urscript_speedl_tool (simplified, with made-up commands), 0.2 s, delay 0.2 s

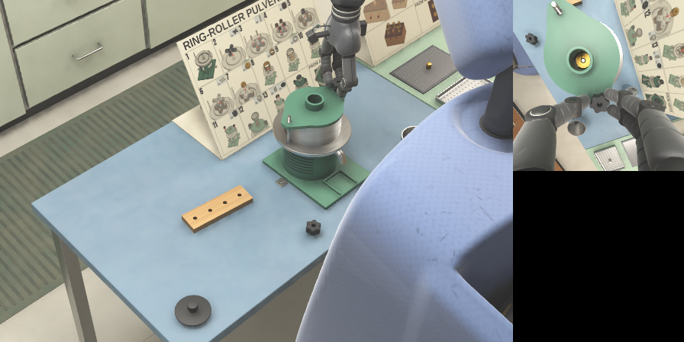R 200 1148 1413, 0 100 0, -28 0 96, 26, tips 0 -26 176, 15 19 178, -15 26 178. Base. Camera 1360, 1 71 70, 100 -1 0

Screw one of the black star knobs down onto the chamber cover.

speedl(in_tool([-0.003, -0.003, 0.000, 0.00, 0.01, -1.77]), a=5)
rq_move(184)
set_thumb([0.000, 0.000, 0.000])
set_index([0.000, -0.011, 0.000])
set_middle([0.000, 0.000, 0.000])
set_base([0.000, 0.000, 0.00])
